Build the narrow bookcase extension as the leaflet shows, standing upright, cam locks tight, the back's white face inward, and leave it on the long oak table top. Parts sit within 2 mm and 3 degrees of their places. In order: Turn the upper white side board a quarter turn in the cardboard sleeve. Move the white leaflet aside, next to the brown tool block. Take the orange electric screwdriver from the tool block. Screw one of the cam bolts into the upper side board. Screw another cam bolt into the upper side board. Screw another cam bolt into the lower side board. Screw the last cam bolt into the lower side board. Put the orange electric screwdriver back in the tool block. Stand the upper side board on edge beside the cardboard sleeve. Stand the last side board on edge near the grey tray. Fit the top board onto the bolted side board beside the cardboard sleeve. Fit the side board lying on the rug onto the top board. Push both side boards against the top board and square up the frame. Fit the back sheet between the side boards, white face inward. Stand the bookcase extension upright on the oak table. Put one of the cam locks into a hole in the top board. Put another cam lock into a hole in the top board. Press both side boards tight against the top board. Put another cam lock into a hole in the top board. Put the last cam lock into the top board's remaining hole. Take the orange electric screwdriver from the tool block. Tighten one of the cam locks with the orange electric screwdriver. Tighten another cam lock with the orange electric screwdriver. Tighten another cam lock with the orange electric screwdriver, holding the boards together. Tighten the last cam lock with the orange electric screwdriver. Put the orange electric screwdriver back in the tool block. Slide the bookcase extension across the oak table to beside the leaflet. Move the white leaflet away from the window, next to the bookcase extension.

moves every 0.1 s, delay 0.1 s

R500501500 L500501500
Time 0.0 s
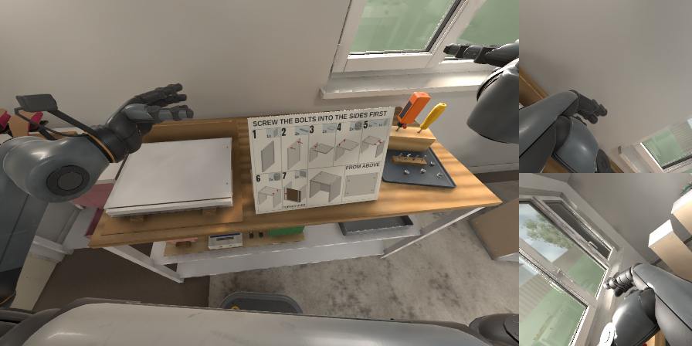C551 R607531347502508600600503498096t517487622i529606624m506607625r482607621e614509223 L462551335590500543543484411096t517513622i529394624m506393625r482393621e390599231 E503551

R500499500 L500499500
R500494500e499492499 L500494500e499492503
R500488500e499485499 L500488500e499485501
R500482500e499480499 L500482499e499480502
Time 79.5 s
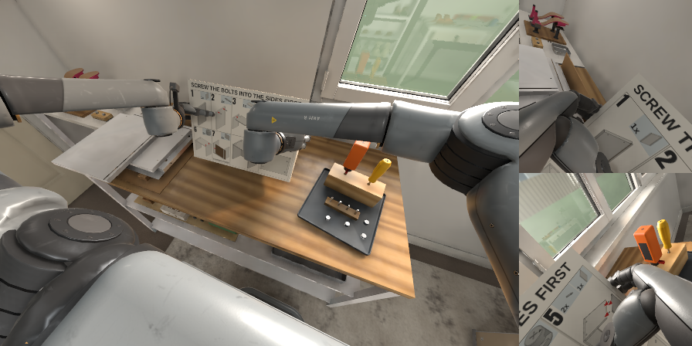C551 R526597372493545589598519498096t517489622i529603624m506605625r482605621e572541289 L448596399562546564577481439096t517511622i529397624m506395624r482395621e392531291 E523551

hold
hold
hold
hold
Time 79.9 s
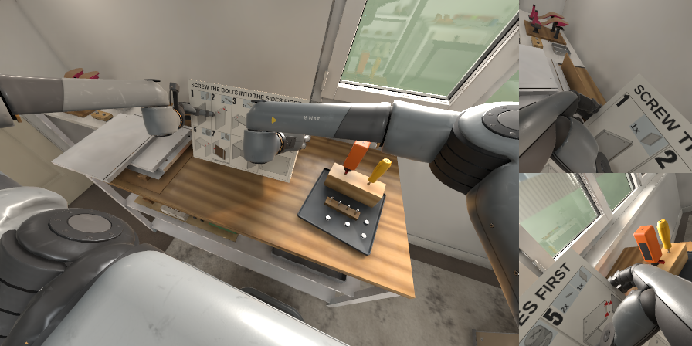C551 R526597372493545589598519498096t517489622i529603624m506605625r482605621e572541289 L448596399562546564577481439096t517511622i529397624m506395624r482395621e392531291 E523551

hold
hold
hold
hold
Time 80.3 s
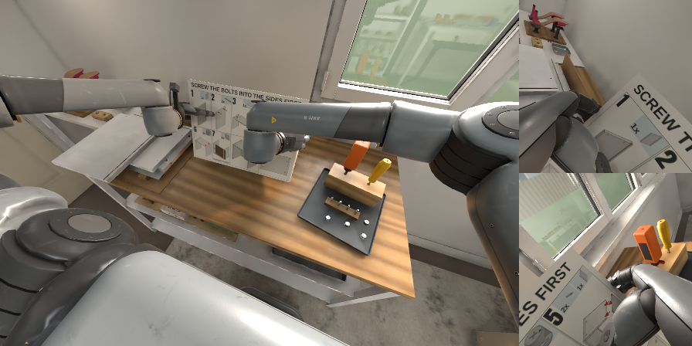C551 R526597372493545589598519498096t517489622i529603624m506605625r482605621e572541289 L448596399562546564577481439096t517511622i529397624m506395624r482395621e392531291 E523551

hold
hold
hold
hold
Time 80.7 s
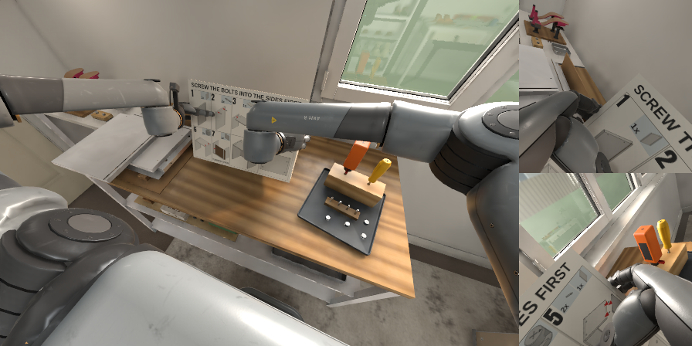C551 R526597372493545589598519498096t517489622i529603624m506605625r482605621e572541289 L448596399562546564577481439096t517511622i529397624m506395624r482395621e392531291 E523551

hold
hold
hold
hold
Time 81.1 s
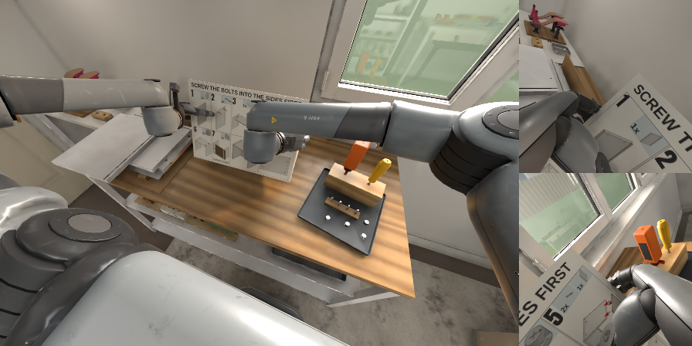C551 R526597372493545589598519498096t517489622i529603624m506605625r482605621e572541289 L448596399562546564577481439096t517511622i529397624m506395624r482395621e392531291 E523551

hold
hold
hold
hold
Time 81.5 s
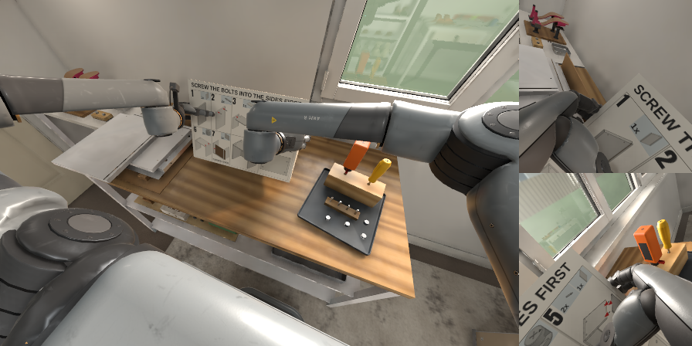C551 R526597372493545589598519498096t517489622i529603624m506605625r482605621e572541289 L448596399562546564577481439096t517511622i529397624m506395624r482395621e392531291 E523551

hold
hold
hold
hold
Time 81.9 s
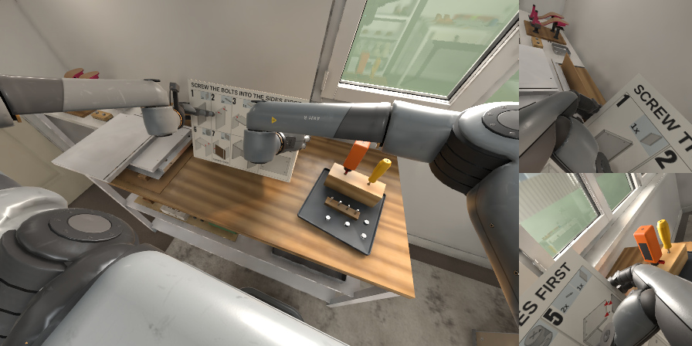C551 R526597372493545589598519498096t517489622i529603624m506605625r482605621e572541289 L448596399562546564577481439096t517511622i529397624m506395624r482395621e392531291 E523551

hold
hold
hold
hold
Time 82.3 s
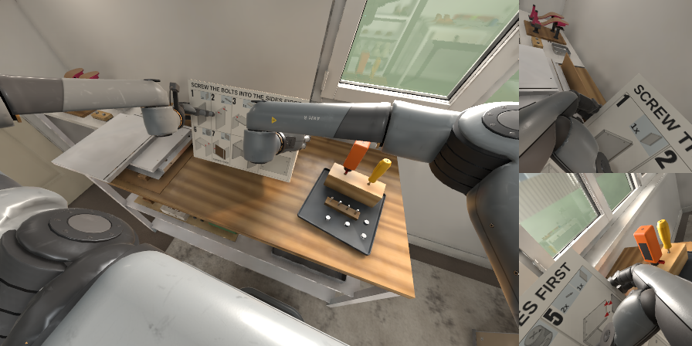C551 R526597372493545589598519498096t517489622i529603624m506605625r482605621e572541289 L448596399562546564577481439096t517511622i529397624m506395624r482395621e392531291 E523551

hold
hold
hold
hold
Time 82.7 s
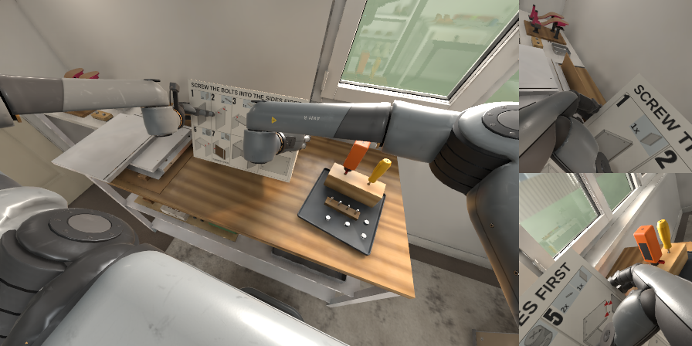C551 R526597372493545589598519498096t517489622i529603624m506605625r482605621e572541289 L448596399562546564577481439096t517511622i529397624m506395624r482395621e392531291 E523551

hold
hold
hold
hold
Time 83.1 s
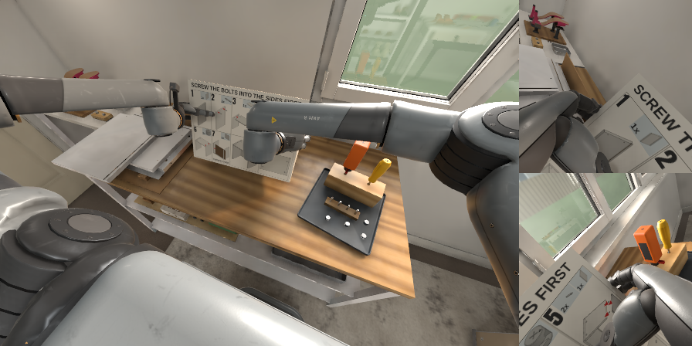C551 R526597372493545589598519498096t517489622i529603624m506605625r482605621e572541289 L448596399562546564577481439096t517511622i529397624m506395624r482395621e392531291 E523551

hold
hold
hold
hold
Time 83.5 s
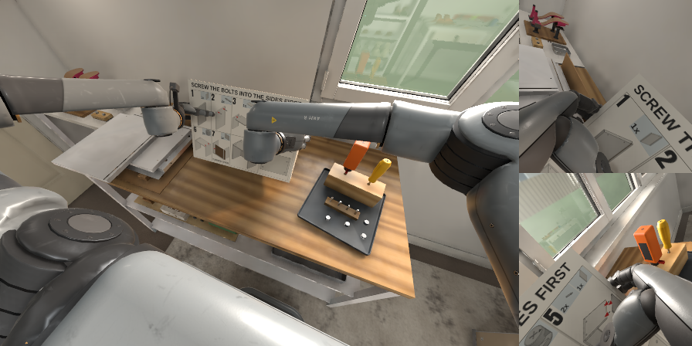C551 R526597372493545589598519498096t517489622i529603624m506605625r482605621e572541289 L448596399562546564577481439096t517511622i529397624m506395624r482395621e392531291 E523551

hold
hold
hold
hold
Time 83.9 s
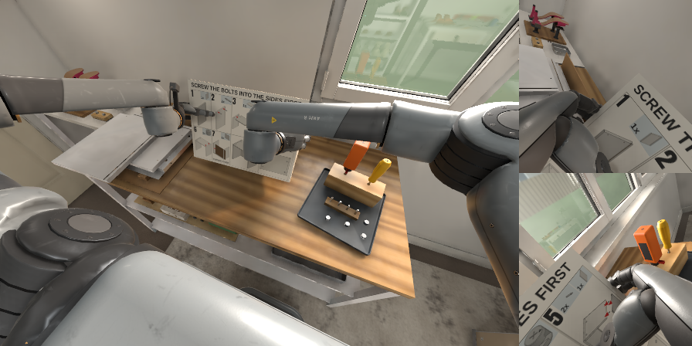C551 R526597372493545589598519498096t517489622i529603624m506605625r482605621e572541289 L448596399562546564577481439096t517511622i529397624m506395624r482395621e392531291 E523551

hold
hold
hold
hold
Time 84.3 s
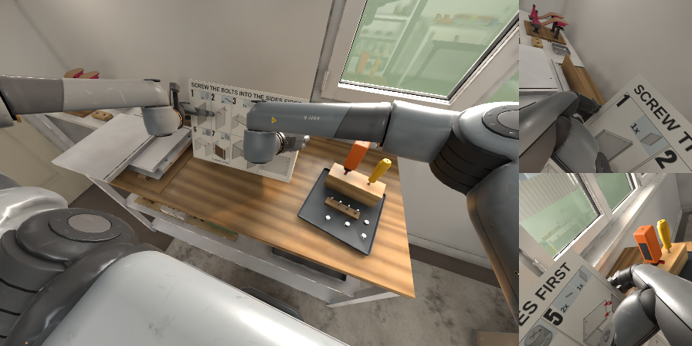C551 R526597372493545589598519498096t517489622i529603624m506605625r482605621e572541289 L448596399562546564577481439096t517511622i529397624m506395624r482395621e392531291 E523551

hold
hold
R495500502 L509501499
R500499508498498500500 L513500504499501501500
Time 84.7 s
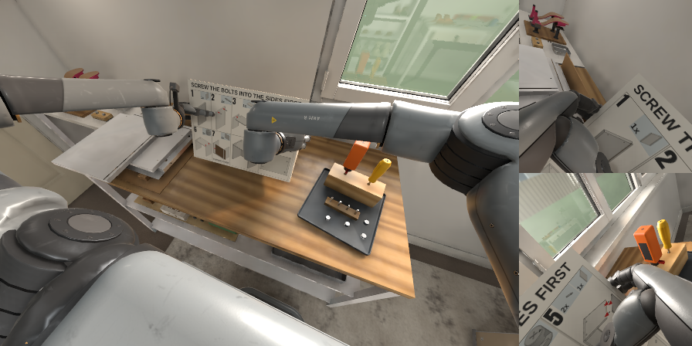C551 R526597372493545589598519498096t517489622i529603624m506605625r482605621e572541289 L448596399562546564577481439096t517511622i529397624m506395624r482395621e392531291 E523551

R506500515497498501500 L519500513498502501500
R512499521496499501500 L525500520497502501500
R516500525496499501500 L529499525496502502500
R517500526495499502500 L530499527496502502500
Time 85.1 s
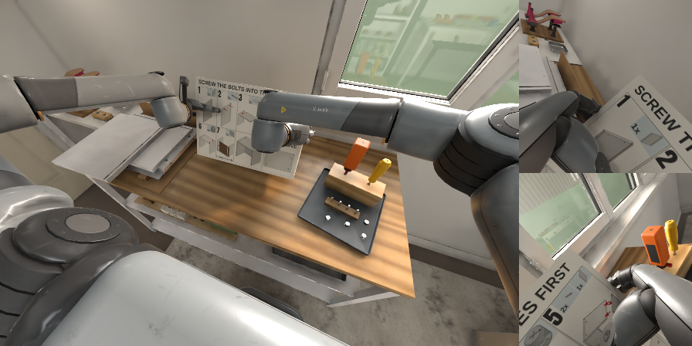C551 R532597379493549587598520497096t517489622i529603624m506605625r482605621e573542289 L453596406561549562577480440096t517511622i529397624m506395624r482395621e393536296 E523551

R518499526495499502500 L529498526496502502500
R518498527495499502500 L529498526496502502500
R519498528495498502500 L529498527496502502500
R519500527496498502500 L530498527496502502500
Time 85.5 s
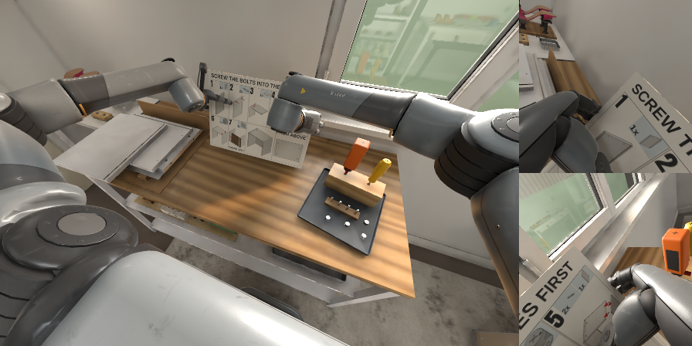C551 R542597390492555583597523494096t517489622i529601624m506605625r482605621e575543289 L463596418560555558577478440096t517511622i529399625m506395624r482395621e399546307 E523551

R521500524496499502500 L532498525496502502500
R525498518496499501500 L535500518496501501500
R529498512497499501500 L537499511497501501500
R532499502498499501500 L539498502
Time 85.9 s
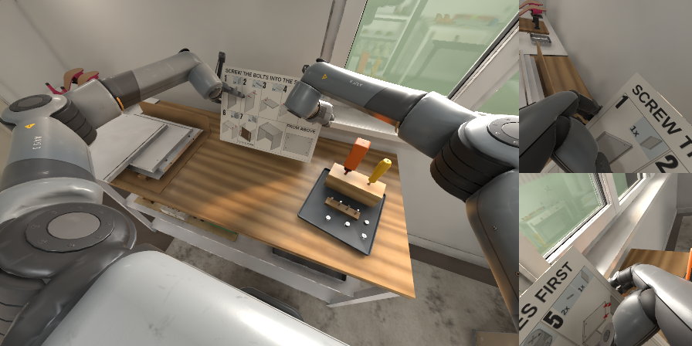C551 R554597399491560579597524493096t517489622i528600625m506605625r482605621e575545289 L474596428560560553577475442096t517511622i528401625m506395624r482395621e410553317 E523551

R534499494 L540498494500501501500
R535499490 L540499488
R535499488 L539499486
R534500486 L538499486
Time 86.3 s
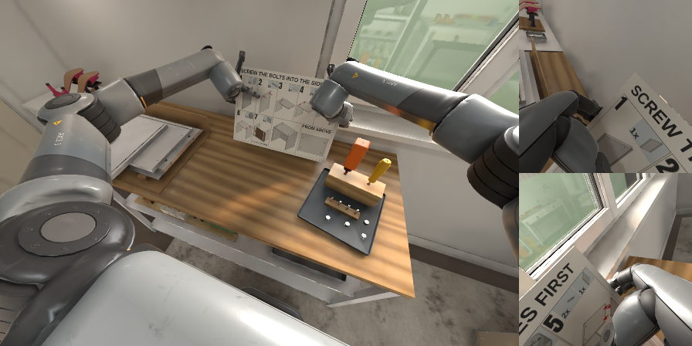C551 R570597396490561579596525492096t517489622i528597626m506605625r482605621e585544285 L489596426559561552577475441095t517511622i528404626m506395624r482395621e418556323 E523551

R534500486 L537499486
R535500486 L537500486i499506501
R535499486 L537500486i500504500
R536500486 L537500486
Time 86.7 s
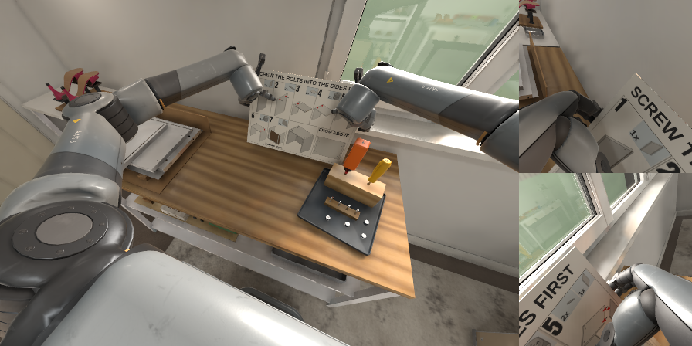C551 R586597390490561578597525493094t517489622i528593626m506605625r482605621e598543278 L504595421559561552577475441094t517511622i528406627m506395624r482395621e424557326 E523551

R536500486 L536499486i500503500
R537500486i500497501 L535500487i500501500
R537500486 L534500487
R537501486i500500501 L534500487
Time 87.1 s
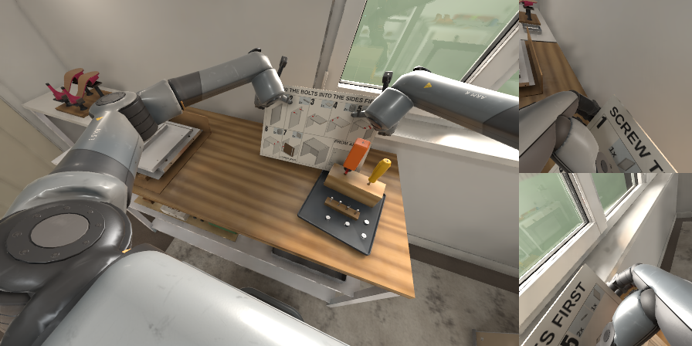C551 R602596385490561579597525493092t517489622i527590627m506605625r482605621e608542269 L519595415559561552577476441093t517511622i528408626m506395624r482395621e434558330 E523551

R536501487i500503499 L536501486
R533501488i500505499 L538502485
R532501488i501505498 L540501485i500502501
R532501488i501507498 L539501485
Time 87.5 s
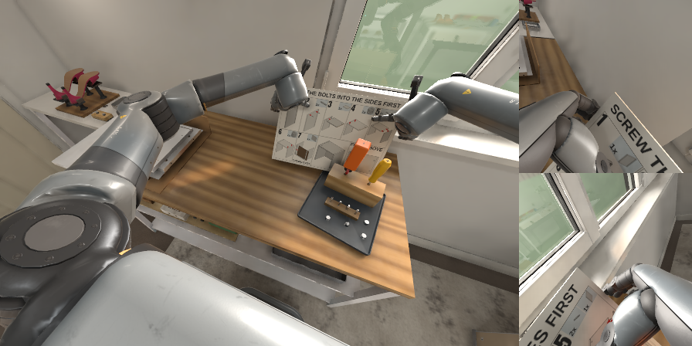C551 R617597379490561578597525493094t517489622i528593627m506605625r482605621e615541261 L535595410559561552577476441094t517511622i528405626m506395624r482395621e445559332 E523551

R534501488i501508497 L537502485
R535502489501499500500i501508497 L536504487501501499500i499506501
R534504489502500500500i501508497 L533504488502500499500
R530507493504500499500i501507497 L527509493503500498500
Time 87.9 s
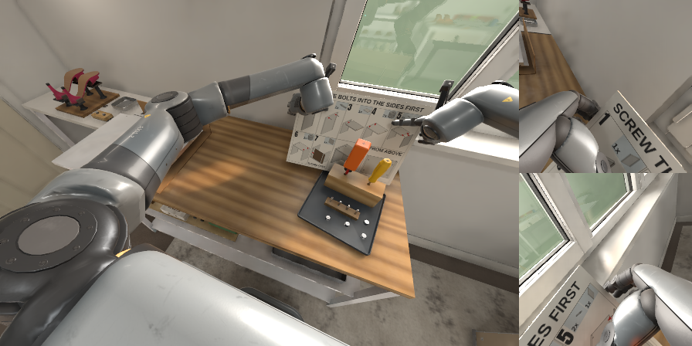C551 R632597374489561579597525494096t517489622i528600626m506605625r482605621e619542254 L550596404560561552577476440094t517511622i528407626m506395624r482395621e457560333 E523551

R526510496505500498500i501507497 L521511497505500498500i500501500
R520510498505500497500i500504498 L517512499506500498500
R514510500505500498500 L515509498505500498500
Ri500502499 L509506499503500499500i500499500
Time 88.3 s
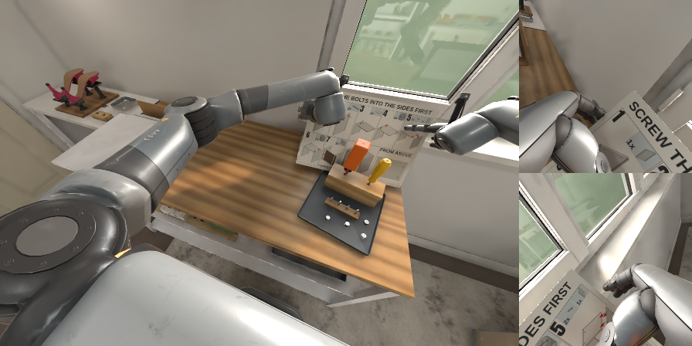C551 R642600372491555583597522496096t517489622i529602625m506605625r482605621e621544250 L559599403561555557576478439093t517511622i528408626m506395624r482395621e466562332 E523551

R501503500 L504502499
hold
hold
hold
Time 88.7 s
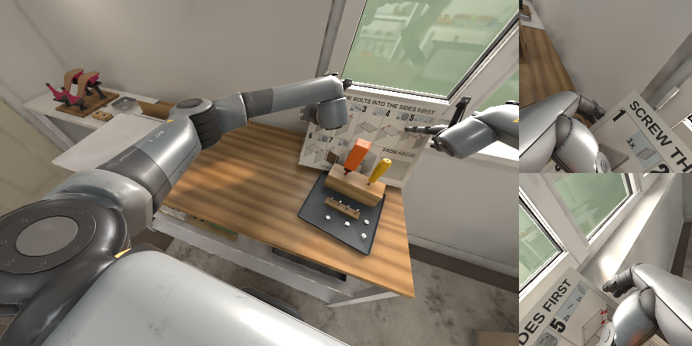C551 R643601372491554584597522496096t517489622i528600625m506605625r482605621e622545250 L561600403562554557576479439094t517511622i528406626m506395624r482395621e468563331 E523551

R500501499 L500502500
Li500499500
hold
hold
hold
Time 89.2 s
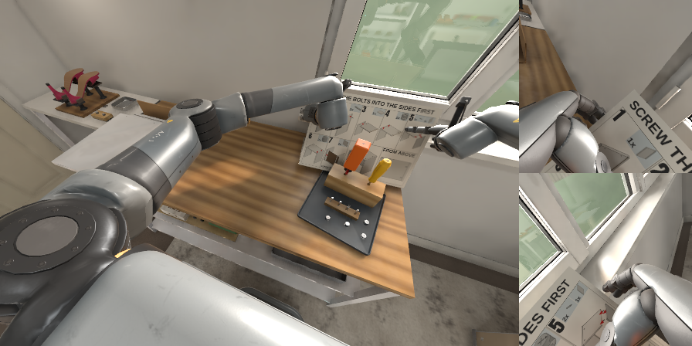C551 R643601372491554584597522496096t517489622i528600625m506605625r482605621e622545250 L561600403562554557576479439095t517511622i528405626m506395624r482395621e468563331 E523551

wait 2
Li500500499
hold
Li500500501
Li500502501
hold
